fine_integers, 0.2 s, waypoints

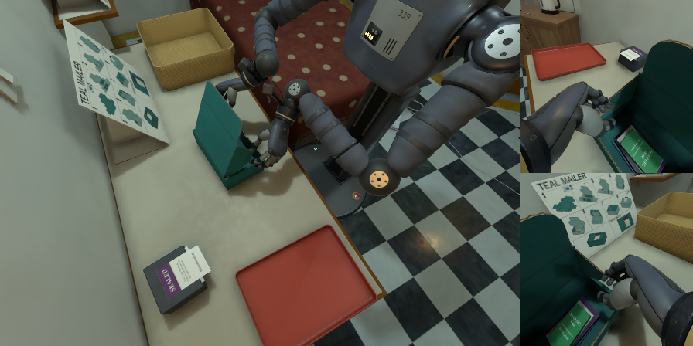R 521 -201 909, 58 34 -74, 43 -90 -7, 21, tips 15 30 124, 21 66 125, 4 65 125, -12 64 121, -28 66 110. L 512 4 909, 61 -29 -74, -35 -93 8, 21, tips 15 -30 124, 21 -66 126, 4 -65 125, -12 -65 122, -27 -67 109. Camera 714 338 1513, -27 -39 -88, -85 52 3
52132,-20132,90879,-26794,-5674,-9983,2074,1489,2984,12404,2116,6640,12494,444,6477,12500,-1212,6436,12148,-2753,6638,10966,51230,361,90904,27165,-4484,10230,2050,1509,-3000,12401,2115,-6566,12557,361,-6534,12520,-1221,-6457,12176,-2713,-6659,10942

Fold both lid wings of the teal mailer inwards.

49609,-20296,91215,-26790,-5681,-9983,1952,1536,3030,12399,2054,6403,12505,452,6490,12503,-1210,6443,12143,-2802,6705,10964,48492,468,91136,27162,-4487,10231,1968,1514,-2914,12409,2109,-6379,12559,400,-6414,12515,-1219,-6441,12158,-2709,-6718,10938
